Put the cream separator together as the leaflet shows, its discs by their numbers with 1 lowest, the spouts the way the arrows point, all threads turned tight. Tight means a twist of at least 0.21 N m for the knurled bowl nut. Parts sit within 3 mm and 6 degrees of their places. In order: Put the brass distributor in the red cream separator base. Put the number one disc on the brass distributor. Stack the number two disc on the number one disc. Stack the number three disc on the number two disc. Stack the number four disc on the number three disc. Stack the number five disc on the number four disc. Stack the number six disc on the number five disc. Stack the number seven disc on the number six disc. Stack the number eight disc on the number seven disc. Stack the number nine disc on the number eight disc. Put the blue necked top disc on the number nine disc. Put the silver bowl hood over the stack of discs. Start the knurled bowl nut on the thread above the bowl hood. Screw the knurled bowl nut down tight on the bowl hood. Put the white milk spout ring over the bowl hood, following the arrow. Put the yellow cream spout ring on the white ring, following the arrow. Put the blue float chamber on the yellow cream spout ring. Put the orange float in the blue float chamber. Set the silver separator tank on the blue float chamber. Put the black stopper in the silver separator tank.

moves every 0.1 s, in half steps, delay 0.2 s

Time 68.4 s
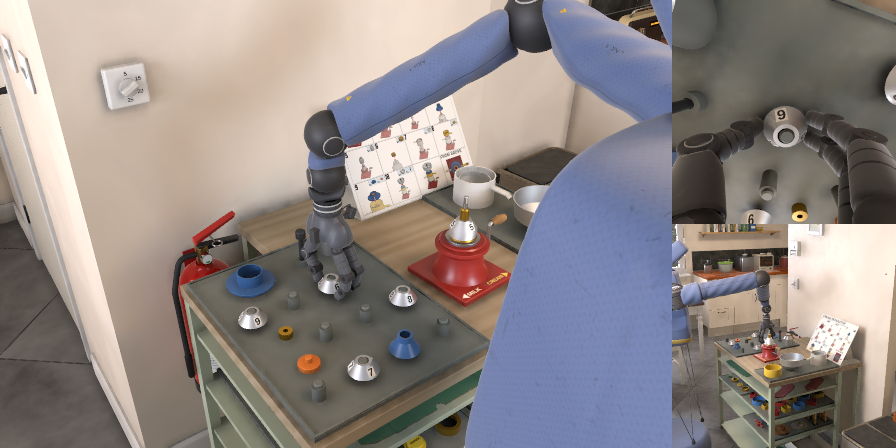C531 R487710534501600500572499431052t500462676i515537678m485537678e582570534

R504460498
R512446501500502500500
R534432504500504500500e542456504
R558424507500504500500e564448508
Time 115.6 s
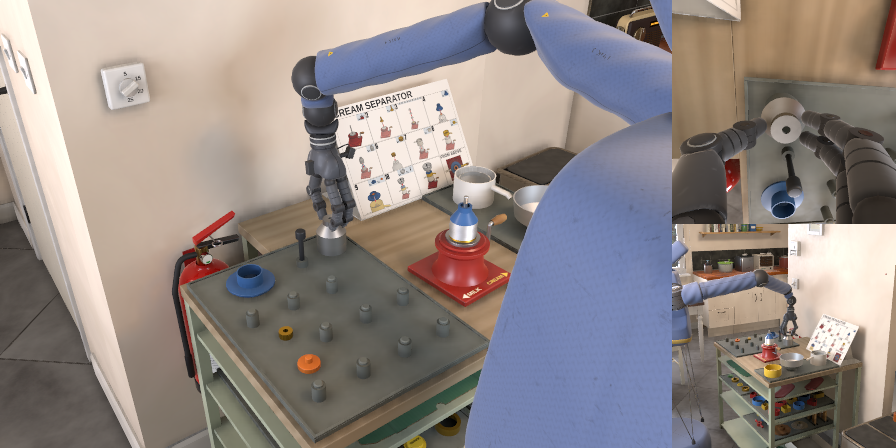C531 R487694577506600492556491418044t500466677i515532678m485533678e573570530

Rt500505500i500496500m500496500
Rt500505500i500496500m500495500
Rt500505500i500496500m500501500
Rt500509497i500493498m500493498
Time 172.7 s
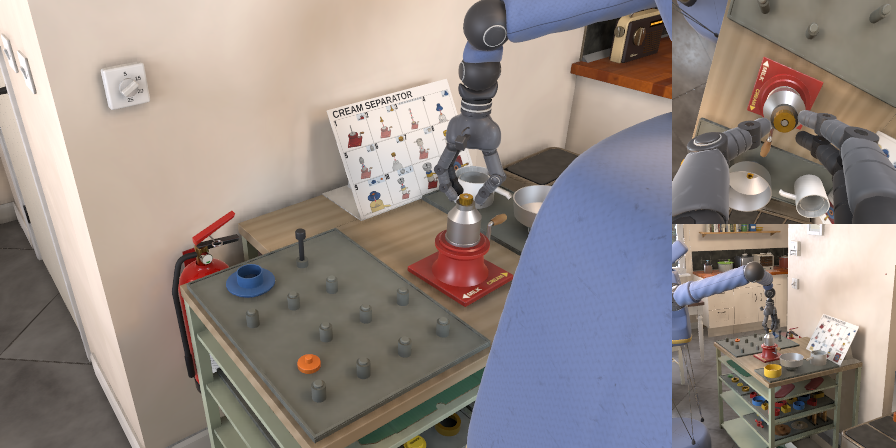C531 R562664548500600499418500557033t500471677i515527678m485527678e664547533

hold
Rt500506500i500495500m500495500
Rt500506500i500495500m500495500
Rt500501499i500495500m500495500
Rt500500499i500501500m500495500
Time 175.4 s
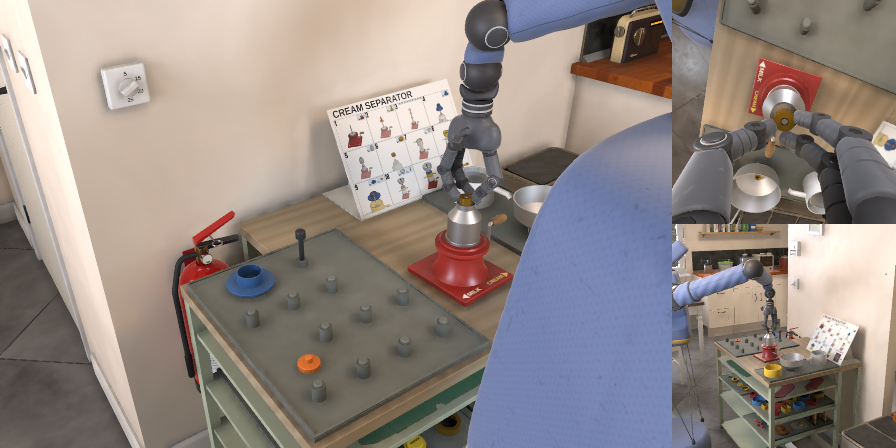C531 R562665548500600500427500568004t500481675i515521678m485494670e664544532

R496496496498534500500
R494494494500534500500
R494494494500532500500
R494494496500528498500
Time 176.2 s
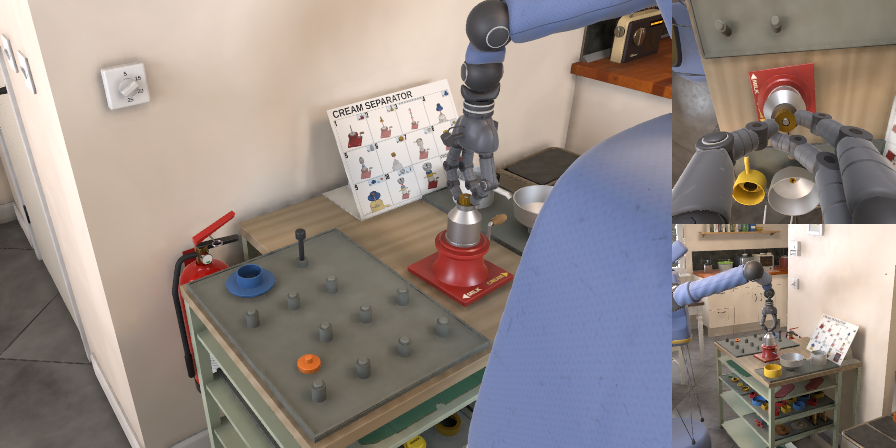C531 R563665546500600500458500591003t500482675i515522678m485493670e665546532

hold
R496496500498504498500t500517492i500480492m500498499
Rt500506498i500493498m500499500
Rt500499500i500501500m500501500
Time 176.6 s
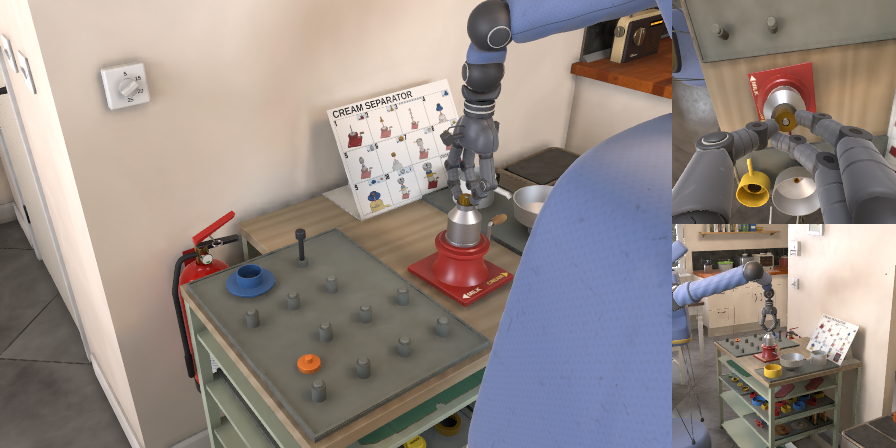C531 R563665547500600500460500592003t500482675i515523679m485493670e665546533

Rt500498500i500503500m500502500
Rt500497499i500504500m500504500
R496498498500502500500t500497500i500505500m500505501
Rt500491500i500506500m500523505
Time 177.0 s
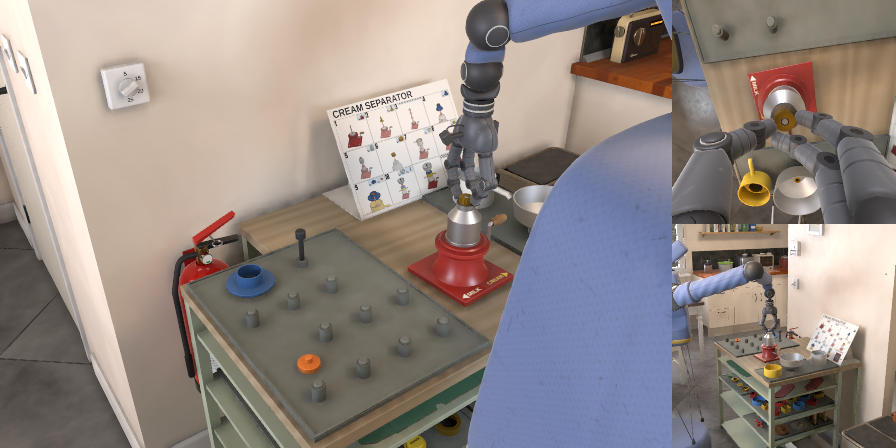C531 R562664547500600499461501592009t500478675i515525679m485495670e664546533

R498496496t500489501i500502500m500526507
Rt500493501m500526507
Rt500500501m500515504
Rm500507501
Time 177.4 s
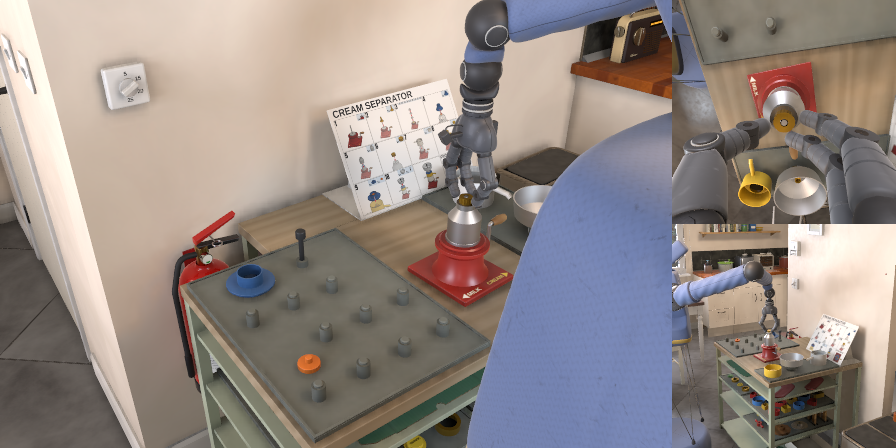C531 R562664547500600499462501592034t500468676i515529679m485520677e664546533

hold
Rt500501500m500501500
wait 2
R500486498
R500474500500498500500t500496500i500503499m500505500e504486494
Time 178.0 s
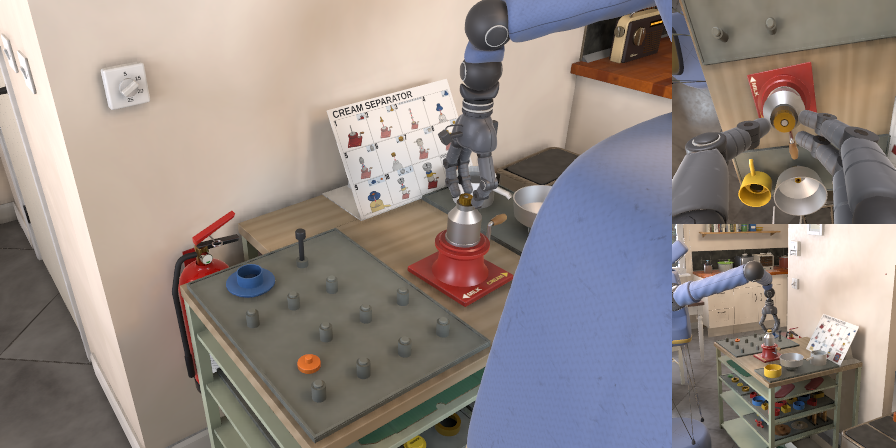C531 R562664547500600499462501592035t500470677i515528679m485527678e664546533

R505462518500486500500t500488500i500512499m500513500
R510462541500472500500t500480500i500520500m500521500
R518486569502454500500t500476500i500525500m500525500
R523514588502442498500t500474500i500526500m500527500e496506504
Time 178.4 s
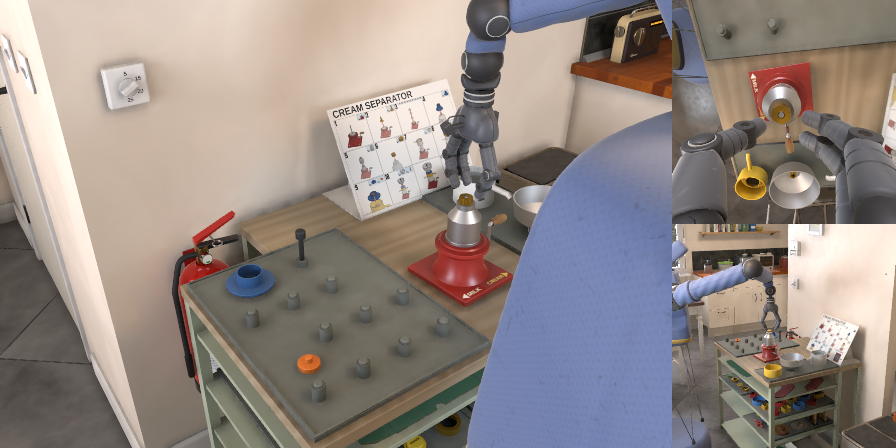C531 R563658551500600499453501588057t500459677i515539678m485539678e666542531

R524530598500436498500t500478500i500522500m500522500e488510507
R522534597500436500500e483512509
R524534596502434500500e485514509
R526532594504436500500e479516511
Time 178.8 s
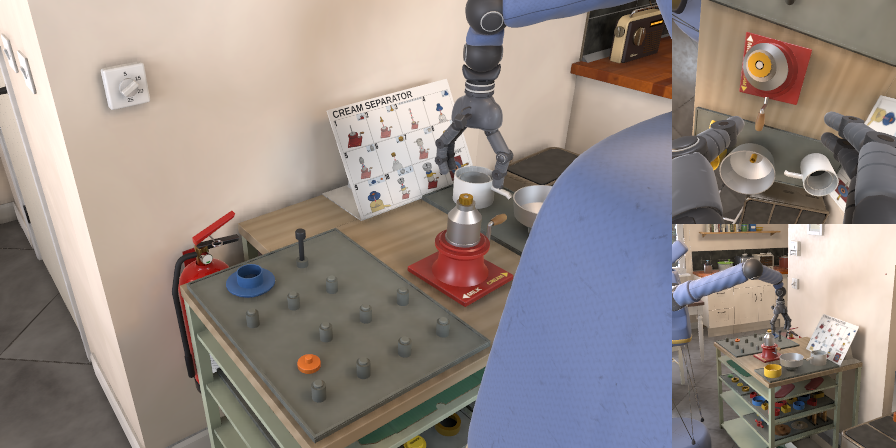C531 R568664571500600498419501559114t500431677i515567679m485567679e664543532

R526534596504436500500e475522515
R524534598504436500500m500501500e477542521
R524534598504434500500e473544522
R526536598502436500500e469548522
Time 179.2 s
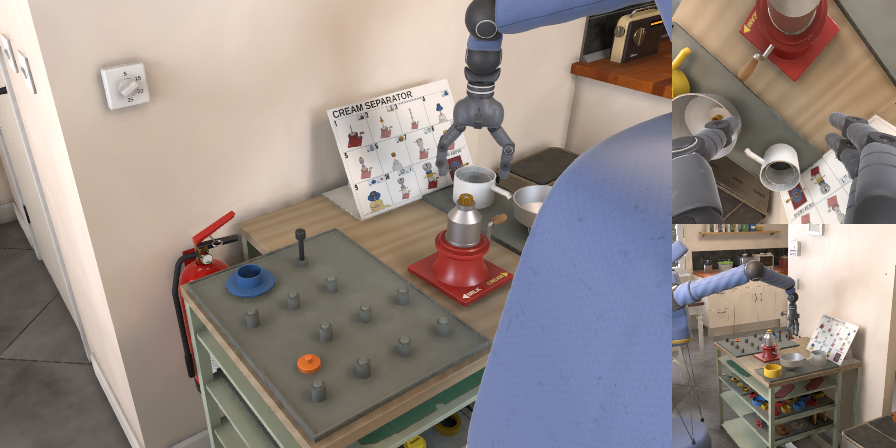C531 R573670589500600499402501521117t500429677i515569678m485569678e660545533

R524532598504436500500e463548524
R524534596504436500500e457546521
R523530590504438498500e455552521
R521528583504444498500e449552521
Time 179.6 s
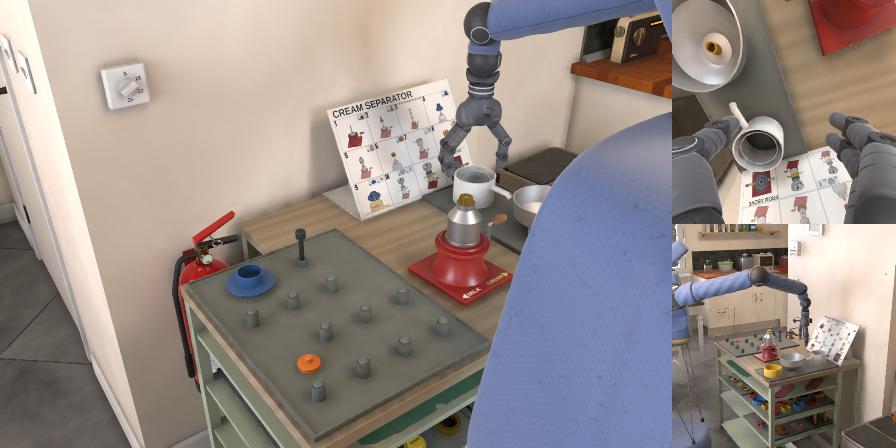C531 R579679613500600498405499469117t500429677i515569678m485569678e652556539

R516524569502454500500e451548517
R513518555502462500500e459546514
R510512535504474498500e469534510
R505504520504484498500t500498500i500503500m500502500e476522507
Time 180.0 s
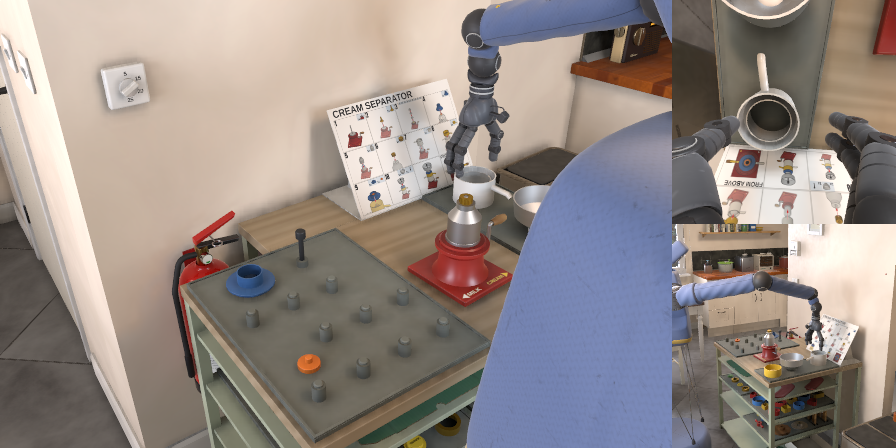C531 R583685629500600498422499437117t500429677i515569678m485569678e643565542

R502500508
hold
hold
hold
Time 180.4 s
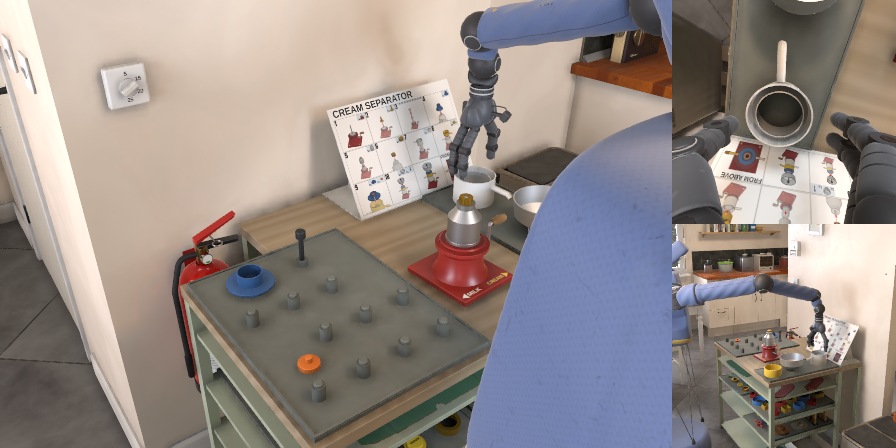C531 R584686632501600500427500432121t500428677i515571679m485571679e641566542

R502508502500500500500t500504500i500496500m500496500
R506522506
R506540504t500501500i500501500m500501500
R504546500t500504500i500499500m500499500e497558510
R502540498t500501500
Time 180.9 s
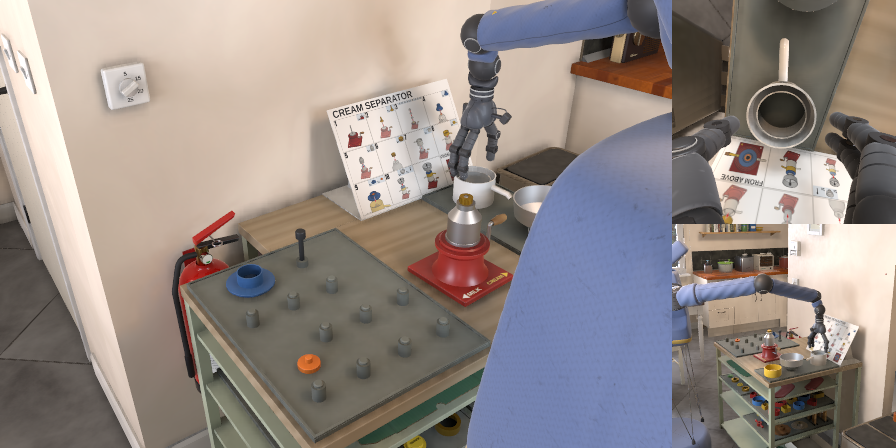C531 R584689633500600500427500432115t500431677i515568678m485568678e640570543

R500524498t500503500i500496500m500496500
R498506498t500499500i500499500m500499500
R498500496t500504500i500497500m500497500
Rt500499500i500500499m500501500
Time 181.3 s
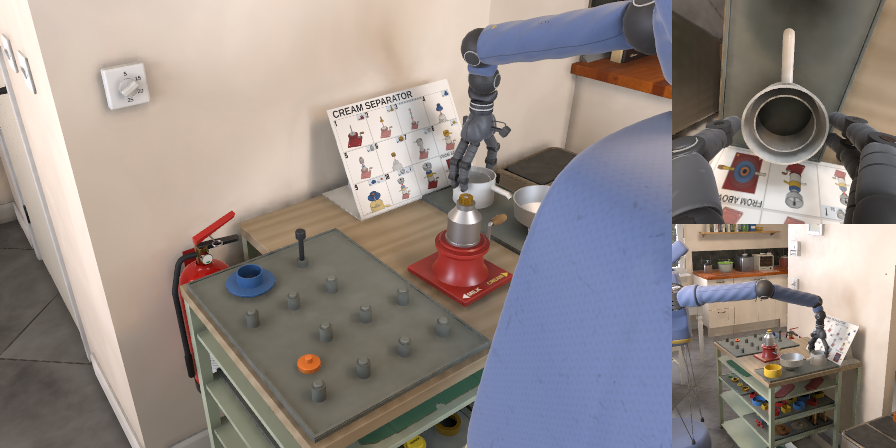C531 R585697634501600499427500432112t500432677i515567678m485567678e640576544

Rt500502500i500497500m500497500
Rt500503500i500495500m500496500
hold
Rt500503500i500495500m500496500
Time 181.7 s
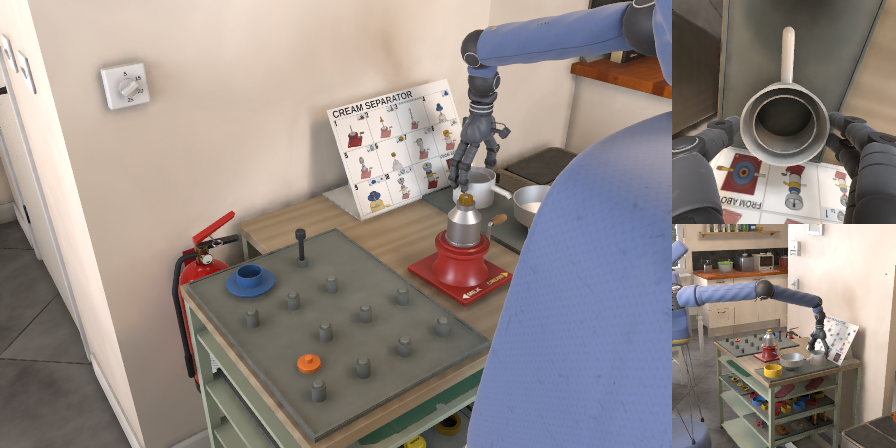C531 R585698634500600500427500432107t500434677i515564678m485564678e641576544

Rt500501500i500498500m500498500
Rt500507500i500494500m500494500
Rt500514500i500489500m500490500
Rt500515500i500488500m500489500
Rt500517500i500486500m500487500
hold
Rm500487500
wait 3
R500494496
hold
R500494496
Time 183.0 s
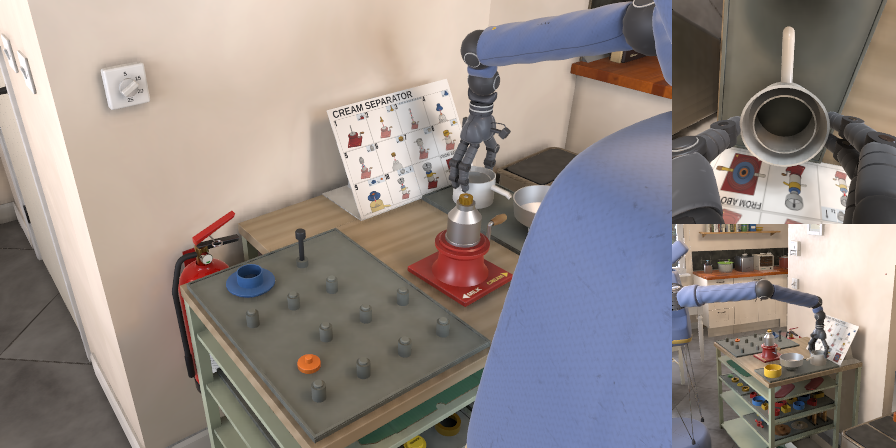C531 R585698634501600500427500432102t500437677i515562678m485561678e641576544

hold
hold
R500488496
R500482496
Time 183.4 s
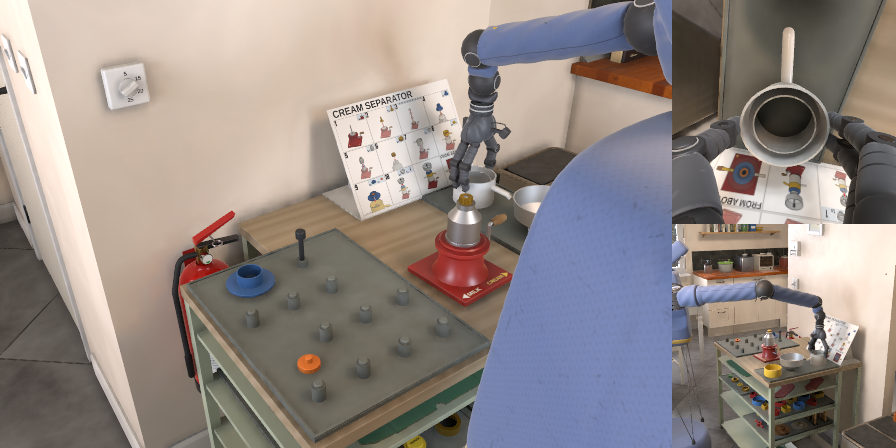C531 R585697633500600500427500432102t500437677i515562678m485561678e641576544

R498470496
R496456492500502500500
R493432480500510500500
R490416461500520500500
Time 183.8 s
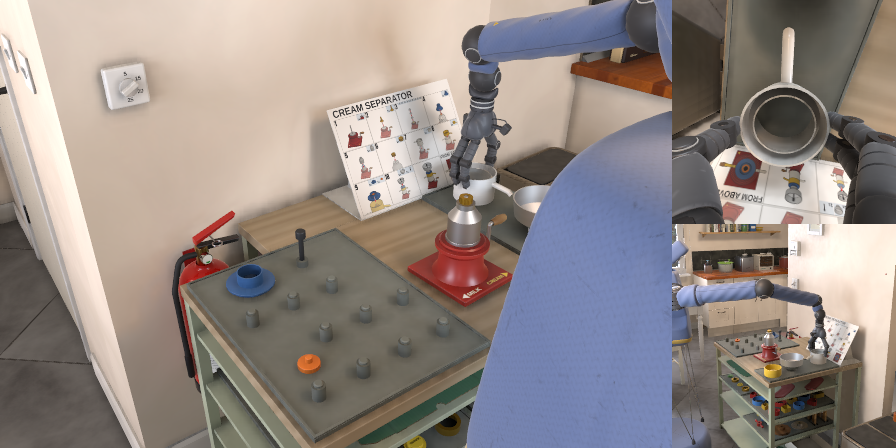C531 R585693633500600500427500432102t500437677i515561678m485561678e642573544

R485414441500530500500
R480420425498538500500e539462486
R475428414498544500500e533454484
R471436408498550500500e531452482
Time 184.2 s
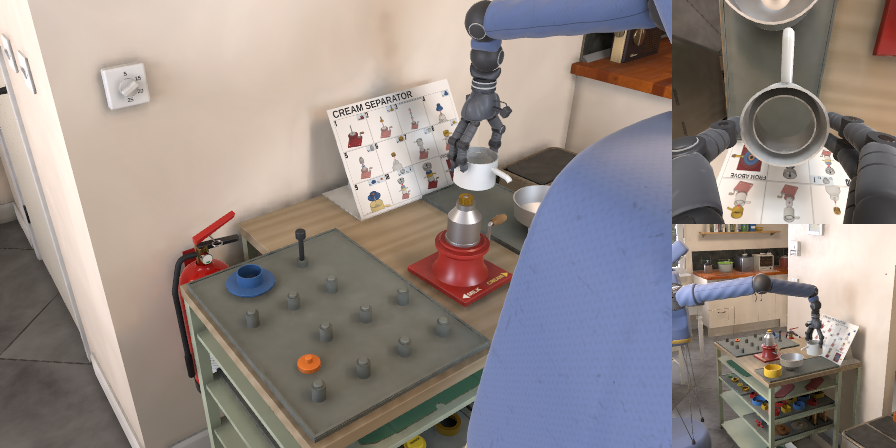C531 R583678624500600501416501445102t500436677i515561678m485561678e649566542

R472444404498552500500e527450480
R472446402496552502500e523454481
R472448400496552502500e525462481
R472448400496552500500e515456481
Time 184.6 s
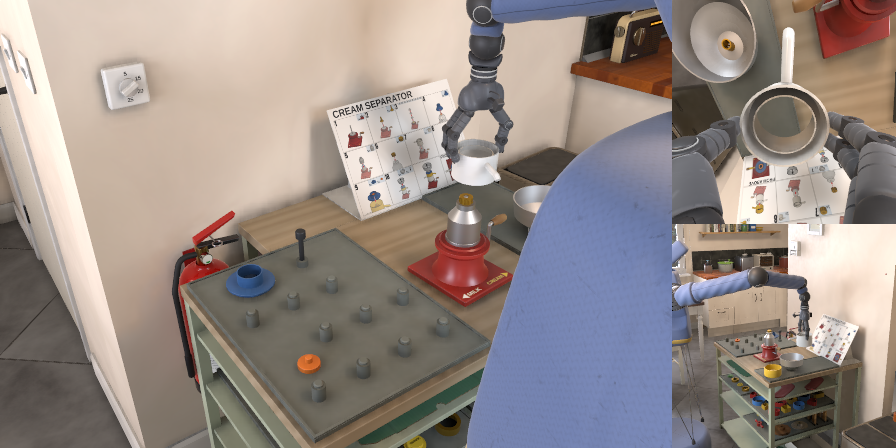C531 R578666606500600501402501478102t500436677i515561678m485561678e658554537

R472450400496554500500e515460481
R470448400498554500500e509456481
R472450400498552500500e507456478
R470448400496552502500e505458480
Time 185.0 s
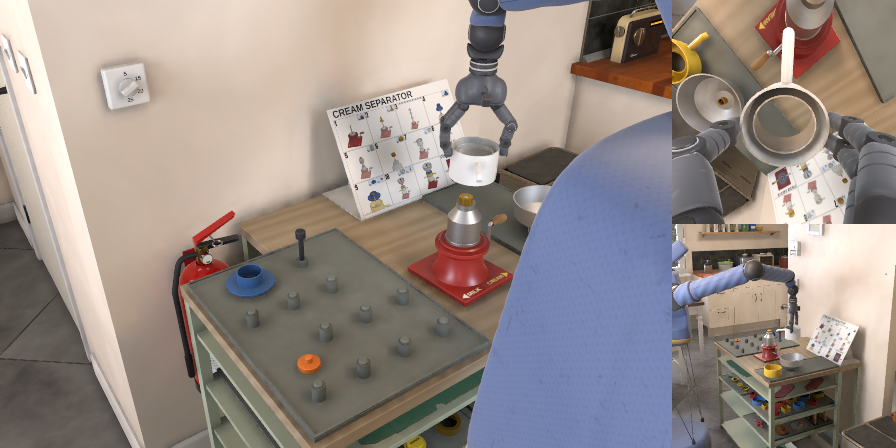C531 R572656585500600501401500517102t500436677i515561678m485561678e664544532

R470448400496554502500e501452476
R470448400496554500500e499454478
R472458402498550500500e501474486
R473470408498548500500e499476488
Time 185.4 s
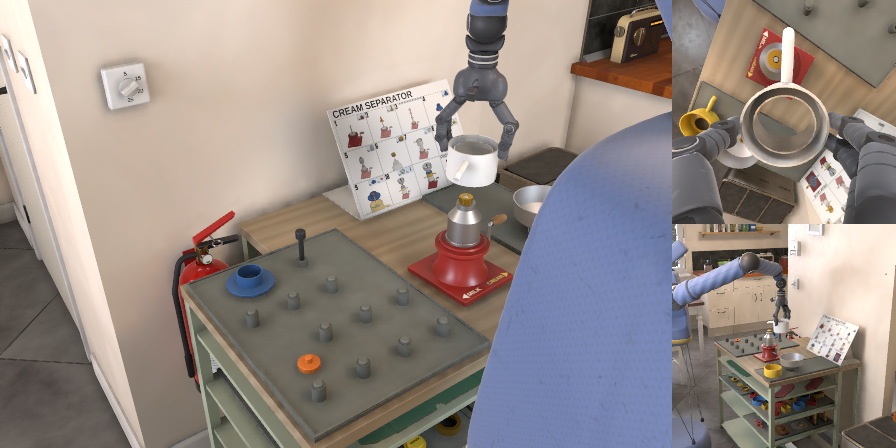C531 R567645565500600501415500553102t500436677i515561678m485561678e666534527

R478494425496540502500e491474487
R483514445496530502500e490488495
R490522467498516500500
R495520486498506500500
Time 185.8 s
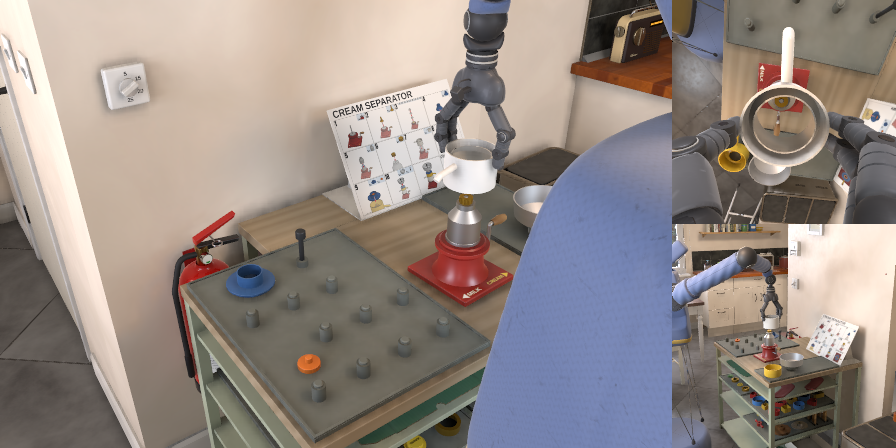C531 R562643547500600500438500578102t500436677i515561678m485561678e664526523

R496510494
hold
hold
hold
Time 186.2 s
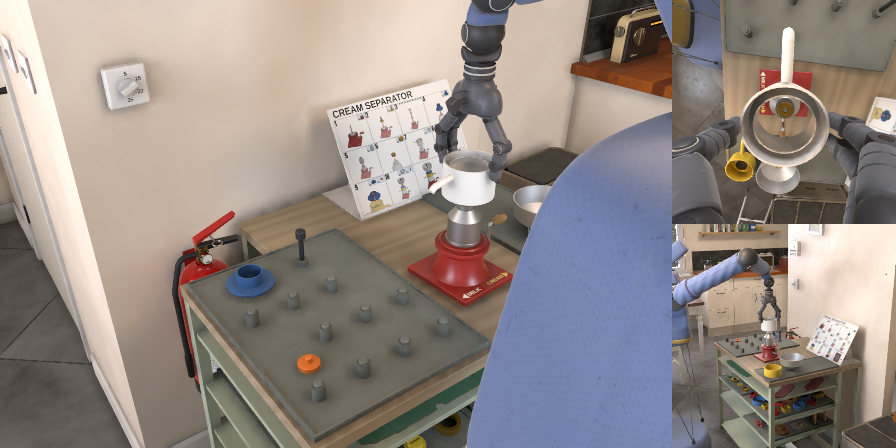C531 R561646546500600500440501580102t500436677i515561678m485561678e664528524

hold
hold
R498498498
hold
hold
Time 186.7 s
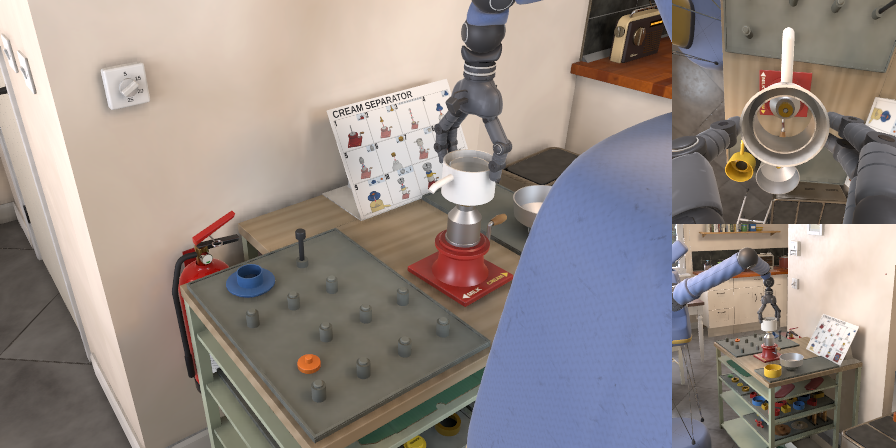C531 R561646546500600499440501580102t500436677i515561678m485561678e664528524

hold
R498508498
R498524500498502502500
R498546500
R500564500e495538522
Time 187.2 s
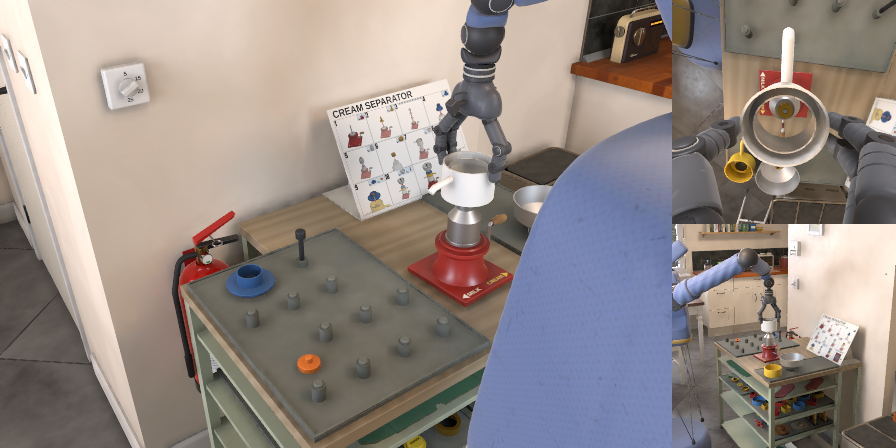C531 R561649546500600499440501580102t500436677i515561678m485561678e663529525

R500574498e489538521
R498572496
R498568496
R498556498
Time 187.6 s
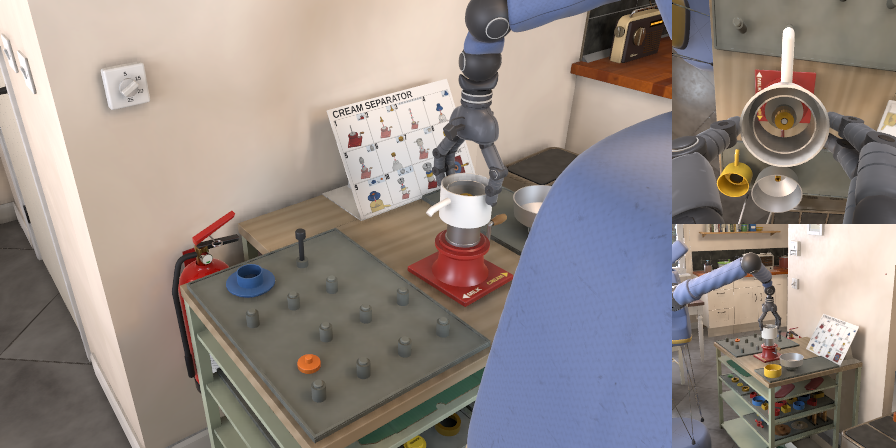C531 R561664546500600498441501580102t500436677i515561678m485561678e661537530

R500542498
R500526496e496518508
R498516496
R498510498
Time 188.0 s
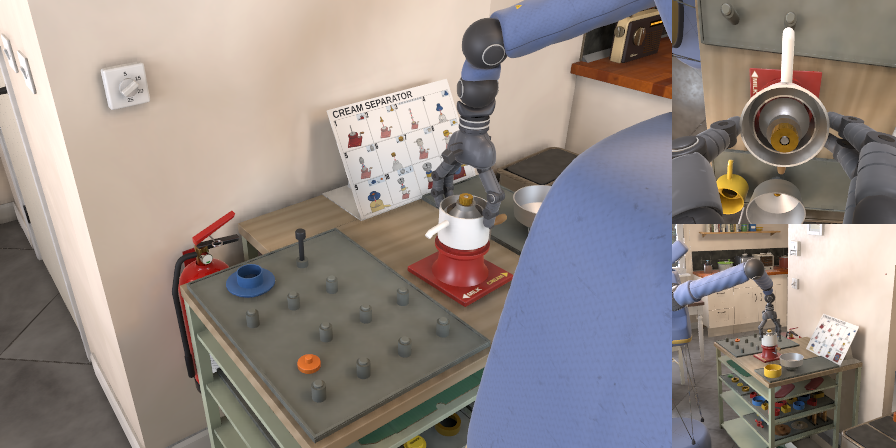C531 R561675546500600498441501580102t500436677i515561678m485561678e660543533

R500506498
hold
hold
R498500498t500508500i500493500m500493500
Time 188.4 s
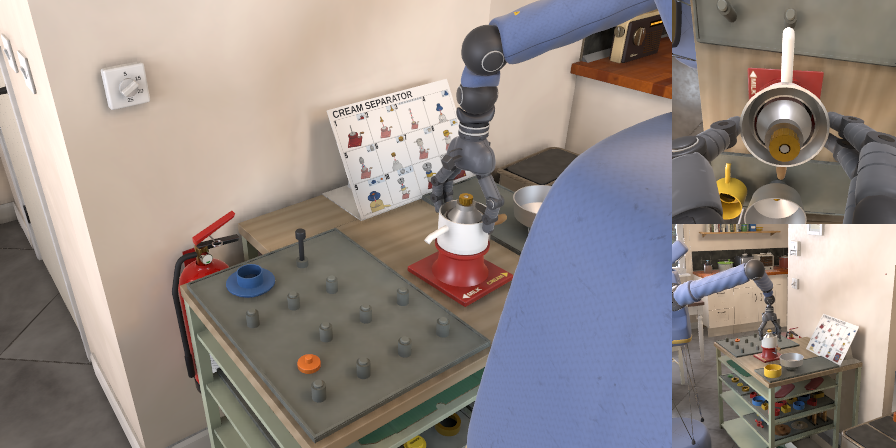C531 R561676546500600498441501580102t500437677i515562678m485561678e659544533

Rt500499500i500500501m500500501
Rt500499500i500502500m500502500
R500500496502500500500t500498500i500503500m500503500
Rt500497500i500504500m500504500
Rt500495500i500505500m500505500
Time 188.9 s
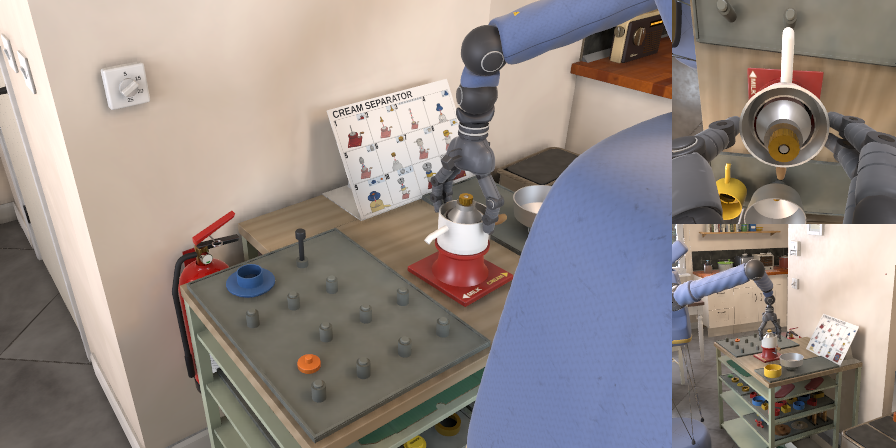C531 R561677546500600499441501580107t500434677i515564678m485564678e659544533

hold
Rt500498500
hold
hold
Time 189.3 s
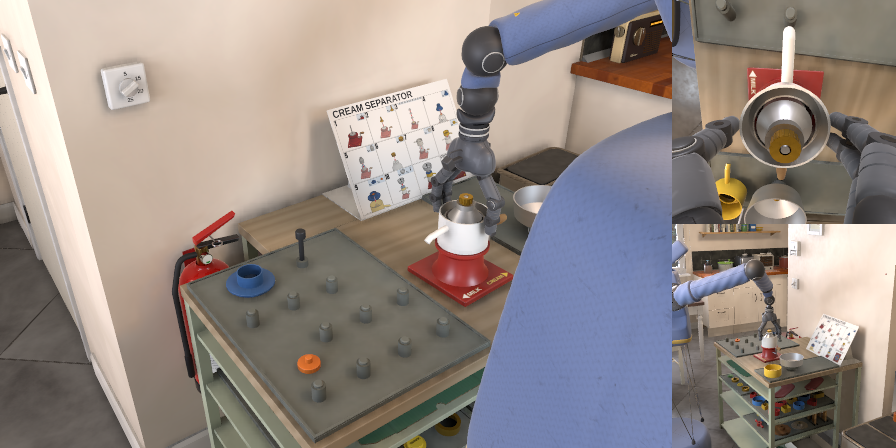C531 R561677546500600499441501580116t500430677i515568678m485568678e659545533

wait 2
R500484498
R504468498500498500500
R518448499500492500500
R538436502500486500500t500497500i500503500m500503500e544466475
R568444506500478498500e566470468
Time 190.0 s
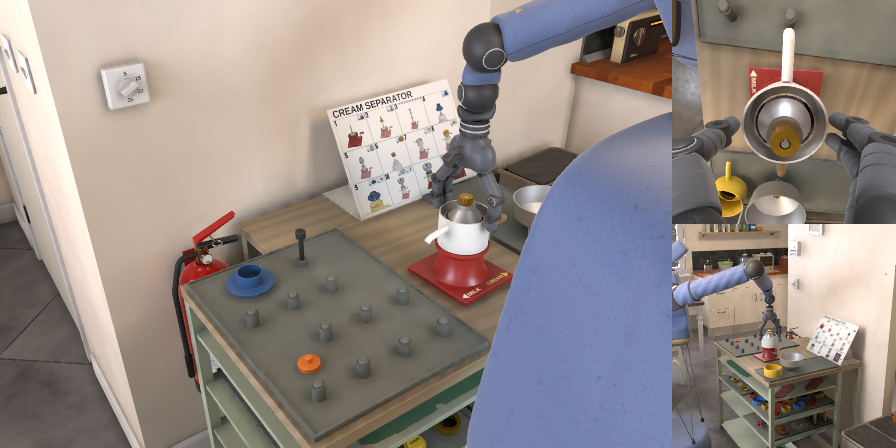C531 R562673546499600499440501580116t500430677i515568678m485568678e663542532

R594464510500470498500e584486467
R605490512500464498500e592506469
R605506516500464500500m500501500e590514469
R605520514500464498500e586522471
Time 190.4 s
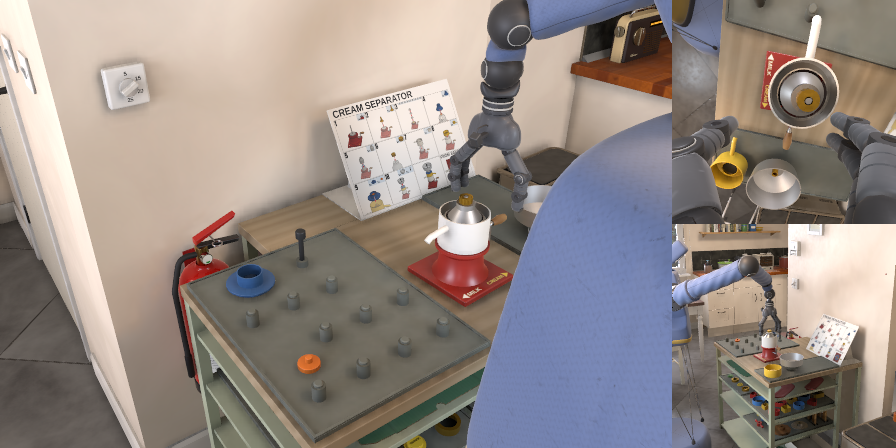C531 R575664548500600499428501570121t500427677i515571678m485571678e674537526

R603524514502464498500e590546475
R603526512502464498500e596564476
R605528512502466498500
R605528512502466498500
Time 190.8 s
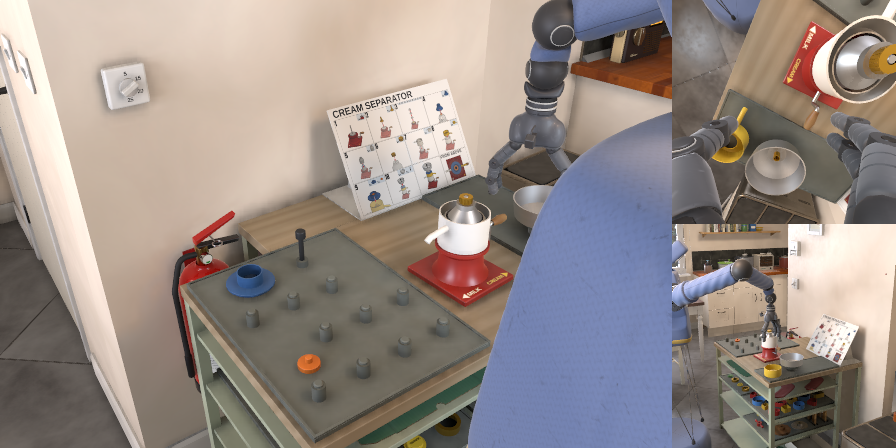C531 R600668552499600499411500545121t500427677i515571678m485571678e700546518

R603528514500464498500e574536460
R601528514500464498500e571534458
R599530514502466498500e569540458
R591538511502468498500e564556464
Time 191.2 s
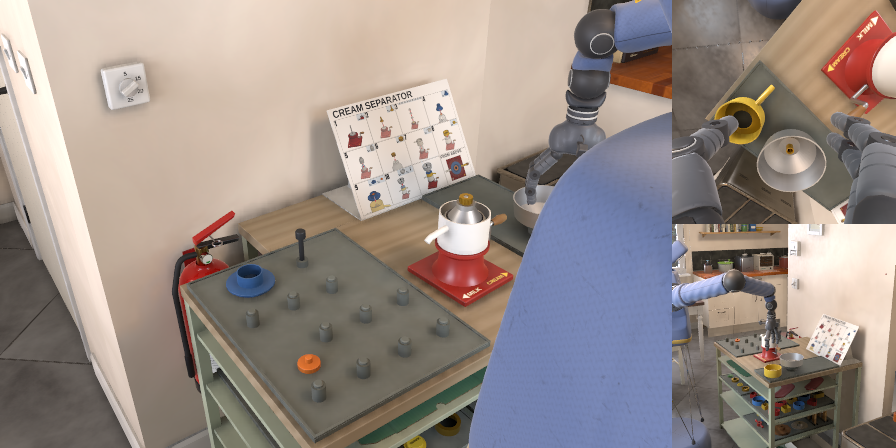C531 R623675556499600499402500520122t500427677i515571678m485571678e717554509

R582546509502472498500e558568469
R560548506502480498500e537554480
R538544504502488498500e519536491
R514532501e506528500
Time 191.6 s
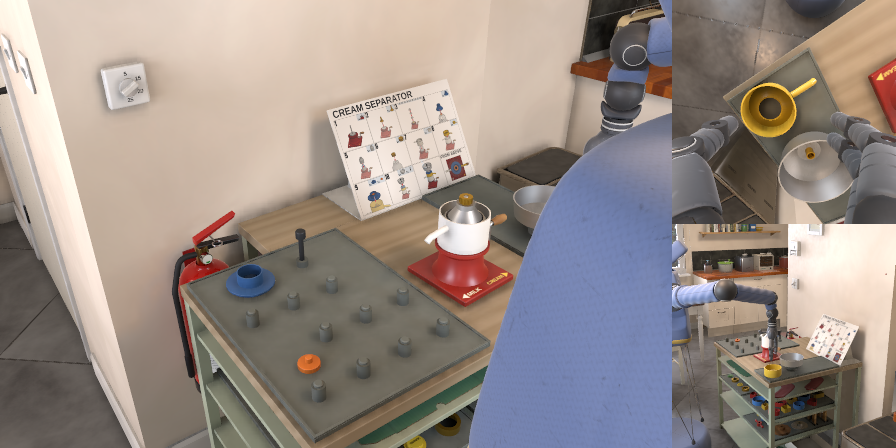C531 R642684559499600499400499498122t500427677i515571678m485571678e729566503

R504522498e504524502
Re504516500
R500500498
hold
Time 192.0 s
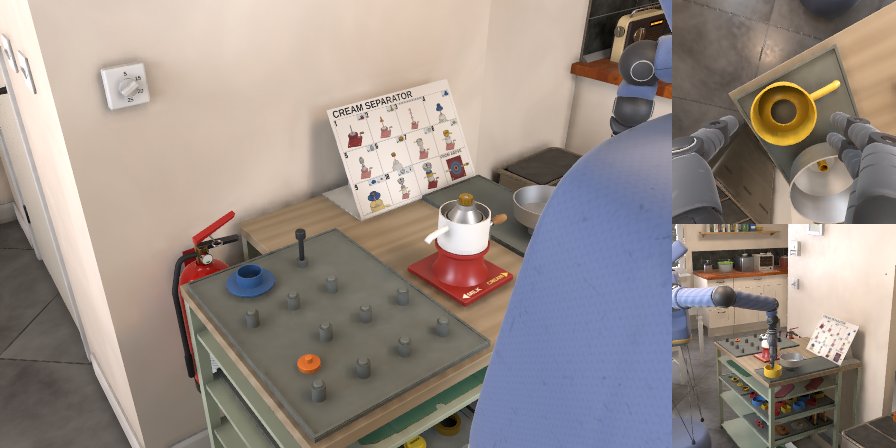C531 R645691559500600500400500495122t500427677i515571678m485571678e730570503

hold
R498510498t500504500i500496500m500496500
R498524498t500503500i500498500m500498500
R498540498t500508501i500494501m500495501e495524510
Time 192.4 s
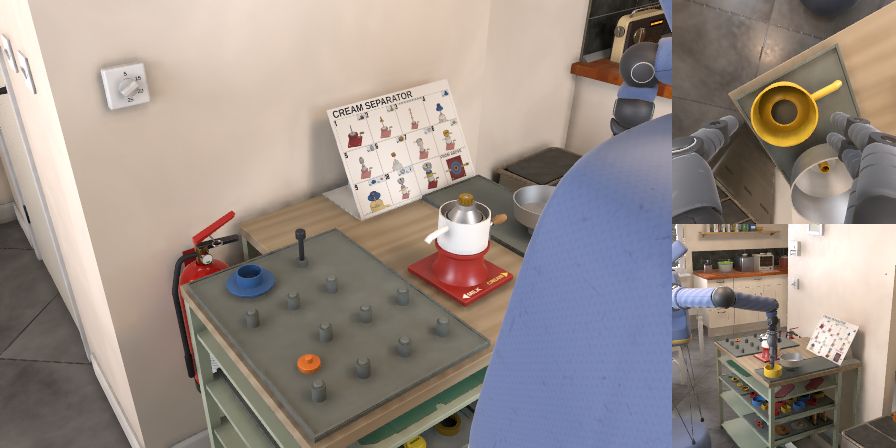C531 R645691559500600500400500495121t500427677i515571678m485571678e730570503

R498546498500498500500t500500501i500499500m500499500e497536510
R498538498t500505501i500495501m500495501e502534506
R500524496t500499499i500500499m500500499
Rt500503500i500497500m500497500
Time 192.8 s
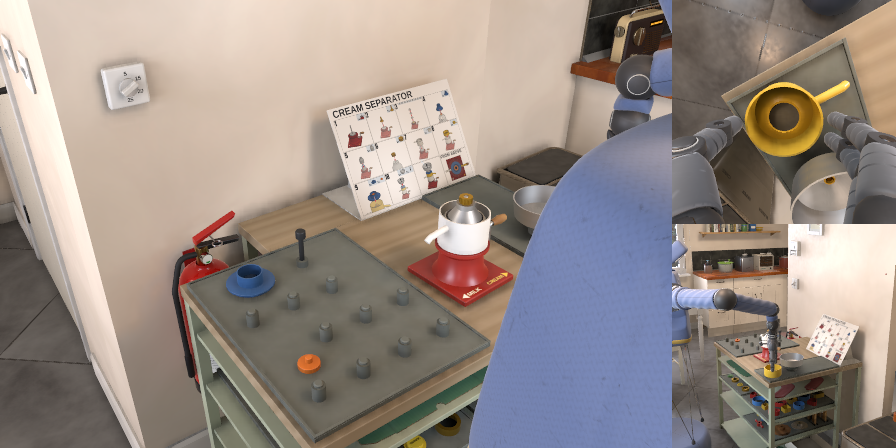C531 R645700559500600500400500494113t500432678i515567678m485567679e729576505

R500500496t500498499i500502499m500501499
Ri500502500
Rt500502500i500496500m500497500
Rt500505500m500495500
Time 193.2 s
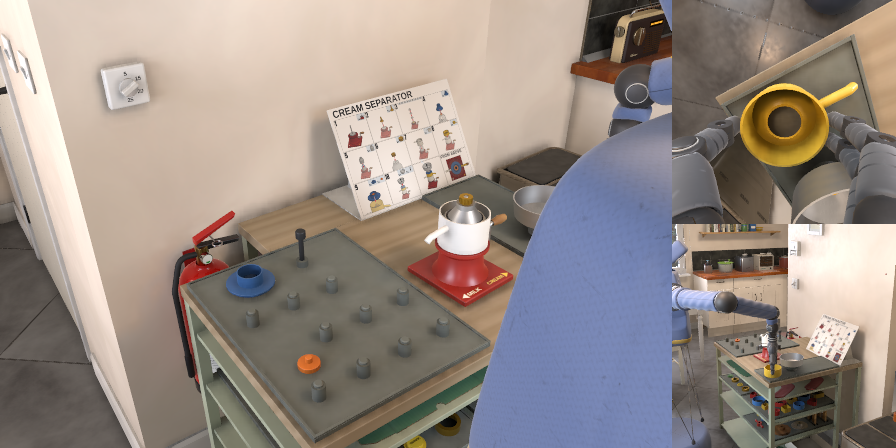C531 R645702559500600500400500494111t500433677i515566678m485566678e730577505

Rt500505500m500495500
R498496498t500501500i500501500m500495500
Rt500501500i500497500m500498500
Rt500508500i500492500m500494500
Rt500515500i500488500m500489500
Rt500516500m500488500
